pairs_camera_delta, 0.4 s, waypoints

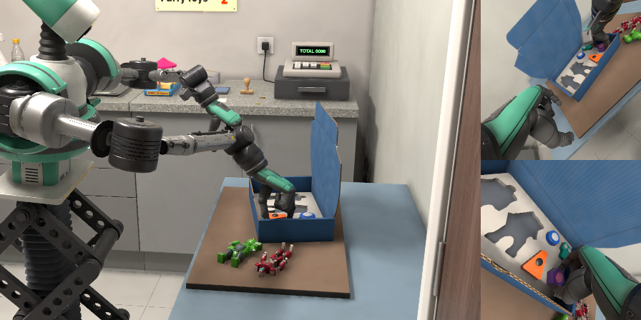R 91 149 1427, -3 100 7, 100 2 7, 17, tips 16 24 124, 16 67 125, 7 45 63, -10 43 56, -22 42 50. L -38 -32 1669, 0 95 32, -95 -11 30, 39, tips 15 -9 125, 15 -84 125, 6 -44 74, -10 -40 66, -21 -39 59. Camera 654, 0 -95 -32

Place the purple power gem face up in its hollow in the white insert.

R: position x=+0 y=+4 z=+1 grip=-15 thumb thumb_x=+2 thumb_y=+19 thumb_z=-5 index index_x=+2 index_y=-19 index_z=-6 middle middle_x=+0 middle_y=+0 middle_z=+0 ring ring_x=+0 ring_y=-1 ring_z=+0 little little_x=+0 little_y=+0 little_z=+0 | L: grip=+1 thumb thumb_x=+0 thumb_y=+0 thumb_z=+0 index index_x=+0 index_y=+0 index_z=+0 middle middle_x=+0 middle_y=+0 middle_z=+0 ring ring_x=+0 ring_y=+0 ring_z=+0 little little_x=+0 little_y=+0 little_z=+0
